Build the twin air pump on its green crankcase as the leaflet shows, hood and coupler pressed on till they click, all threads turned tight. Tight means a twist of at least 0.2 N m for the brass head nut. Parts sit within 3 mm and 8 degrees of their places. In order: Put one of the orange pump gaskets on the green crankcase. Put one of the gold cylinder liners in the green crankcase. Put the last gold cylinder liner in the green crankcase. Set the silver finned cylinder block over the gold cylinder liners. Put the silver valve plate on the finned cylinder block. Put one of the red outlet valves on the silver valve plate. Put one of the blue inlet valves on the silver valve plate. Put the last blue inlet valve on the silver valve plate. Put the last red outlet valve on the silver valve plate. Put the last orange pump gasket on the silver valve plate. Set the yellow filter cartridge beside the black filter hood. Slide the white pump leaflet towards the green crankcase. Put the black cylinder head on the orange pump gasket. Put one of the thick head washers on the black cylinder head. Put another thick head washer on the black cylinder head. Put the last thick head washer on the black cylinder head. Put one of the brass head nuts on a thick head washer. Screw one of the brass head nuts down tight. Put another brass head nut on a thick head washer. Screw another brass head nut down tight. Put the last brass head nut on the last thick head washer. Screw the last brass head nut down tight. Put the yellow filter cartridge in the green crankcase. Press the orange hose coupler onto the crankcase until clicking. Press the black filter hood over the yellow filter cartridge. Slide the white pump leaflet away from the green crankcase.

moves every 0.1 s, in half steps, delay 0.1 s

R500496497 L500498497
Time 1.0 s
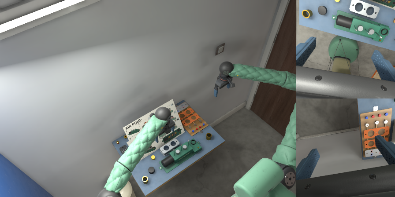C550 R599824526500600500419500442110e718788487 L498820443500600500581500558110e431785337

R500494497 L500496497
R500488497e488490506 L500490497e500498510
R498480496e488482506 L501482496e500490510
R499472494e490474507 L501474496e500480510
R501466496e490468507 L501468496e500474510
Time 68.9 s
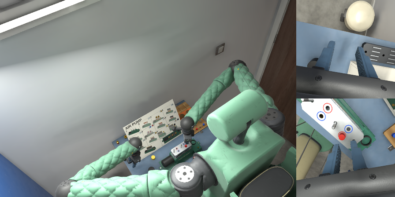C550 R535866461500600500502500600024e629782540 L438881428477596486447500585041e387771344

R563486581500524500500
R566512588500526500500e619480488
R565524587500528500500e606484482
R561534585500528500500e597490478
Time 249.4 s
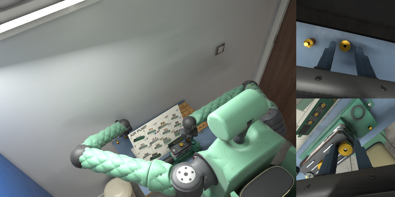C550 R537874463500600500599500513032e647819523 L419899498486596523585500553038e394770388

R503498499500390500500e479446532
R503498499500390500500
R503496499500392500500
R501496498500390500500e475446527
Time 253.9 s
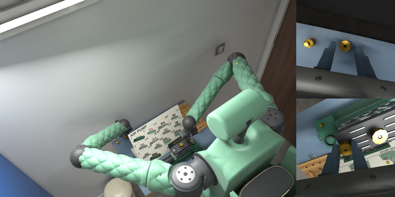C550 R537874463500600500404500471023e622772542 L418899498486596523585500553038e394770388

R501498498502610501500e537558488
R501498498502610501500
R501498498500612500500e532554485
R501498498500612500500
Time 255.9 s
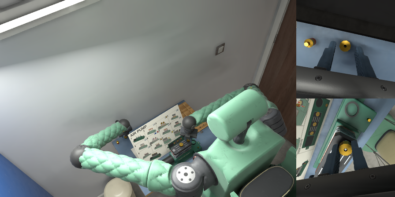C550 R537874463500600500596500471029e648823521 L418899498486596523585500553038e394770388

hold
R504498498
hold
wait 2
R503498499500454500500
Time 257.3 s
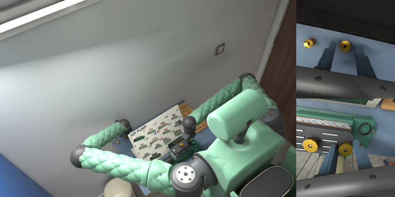C550 R537874463500600500551500586032e641806531 L418899498486596523585500553038e394770388

R501498498500390500500
R501498498500388500500e474448521
R503498499500388500500
R503496499500392500500e471444519
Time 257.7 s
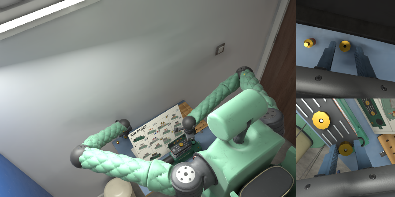C550 R537874463500600500472500596032e636795536 L418899498486596523585500553038e394770388

R504498498500392500500
R502496497500388500500e469444518
R502498497498390499500
R501498498500388500500e464440514
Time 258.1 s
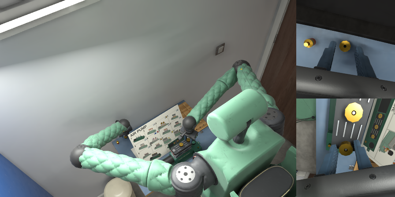C550 R537874463500600501412500547032e630784539 L418899498486596523585500553038e394770388

R503498499500388500500
R503496499500390500500
R503498499500392500500e461442508
R503498499500390500500
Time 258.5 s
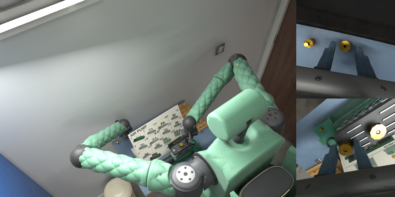C550 R536874463500600500405500468032e622772542 L418899498486596523585500553038e394770388

R504496498500388500500
R503496499500392500500e451432501
R503498499500388500500
R501498498501390498500
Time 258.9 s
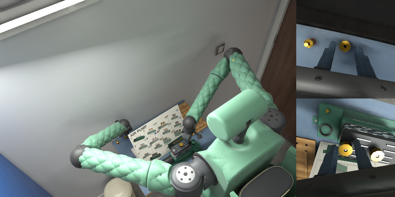C550 R537874463499600500457500410032e613759543 L418899498486596523585500553038e394770388

R502498497501390498500
R504498498500392500500e438432488
R504496501500398500500
R503496499500436500500
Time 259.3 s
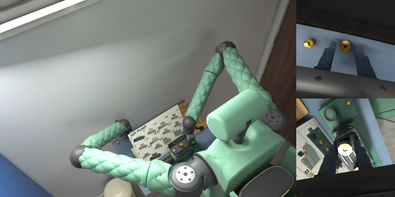C550 R536874463500600500536500407032e601745541 L418899498486596523585500553038e394770388

R504498498500476500500
hold
R504498501500500500468
hold
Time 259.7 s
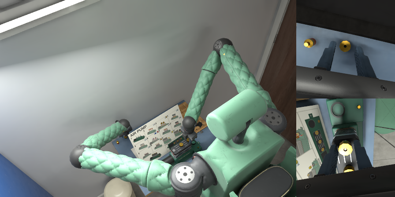C550 R537874463500600500561500421032e597740540 L418899498486596523585500553038e394770388

hold
hold
hold
hold
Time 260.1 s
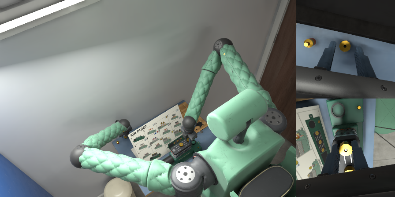C550 R537874464500600500561500421024e596740540 L418899498486596523585500553038e394770388

R502498497500546500500
R501498496500592500500
R502498497500610500500
R501498498499612502500e559568509
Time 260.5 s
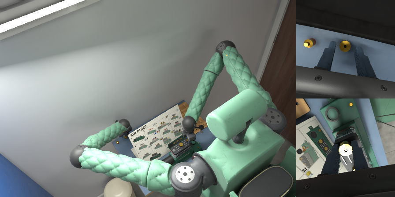C550 R537874463501600500514500401024e605749542 L418899498486596523585500553038e394770388

R499498497499614502500
R499498497499614502500
R501498498499614502500e552564499
R501498498499612502500
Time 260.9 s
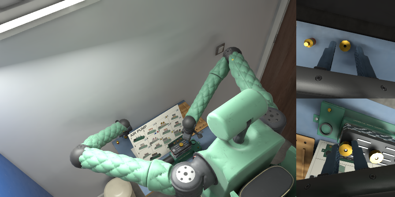C550 R537874463501600500445500416024e613760543 L418899498486596523585500553038e394770388

R500498500500612500500
R500498500502614501500
R500498500502612501500e537558491
R502498501502612501500
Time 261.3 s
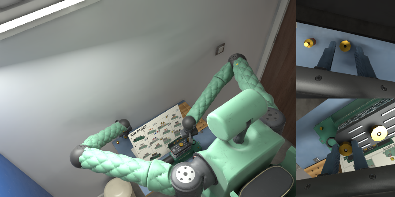C550 R537874463500600500401500483024e623773542 L418899498486596523585500553038e394770388

R503498499500612500500e537554489
R503498499500614500500
R503498499500614500500e533556483
R503498499500614500500
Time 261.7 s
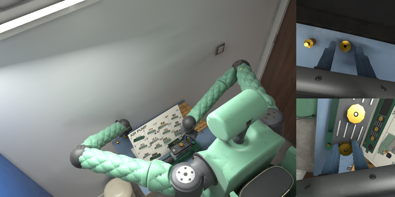C550 R536874463500600500420500560024e630785539 L418899498486596523585500553038e394770388

R503498499500612500500e527550482
R503498499500612500500
R503498499500612500500e523548480
R503498499500612500500
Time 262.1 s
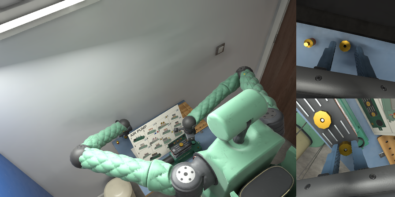C550 R536874463500600500489500599023e637797535 L418899498486596523585500553038e394770388

R504498498500614500500
R504498498500612500500e520546477
R504500498500614500500
R501500498500608500500
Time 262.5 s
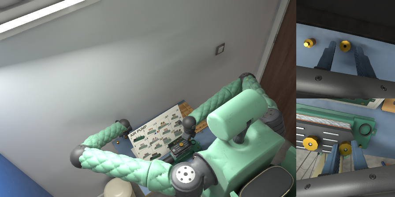C550 R537874463500600500572500570023e643810529 L418899498486596523585500553038e394770388

R503500499500570500500
R503500499500530500500
hold
hold
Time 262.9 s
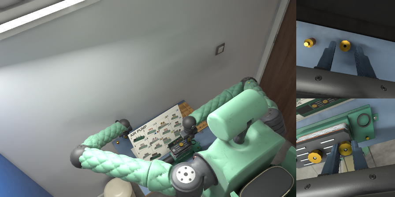C550 R537874463500600500589500546023e645814527 L418899498486596523585500553038e394770388

L503516499500502500500
L503532499500506500500
L503538499
L501530498
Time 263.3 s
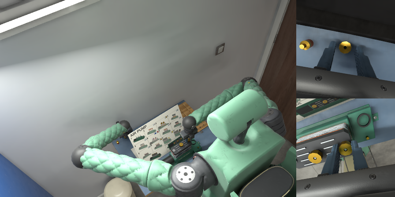C550 R537874463500600500589500546023e645814527 L419904498486596523586500551038e395772389

L502518497
hold
hold
L503496499502500501496
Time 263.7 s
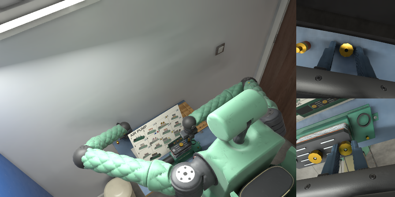C550 R537874463500600500589500545023e645814526 L418908498486596524586500551038e396775390

L503496499
L503496499500500500496
L503496499500500500496
hold
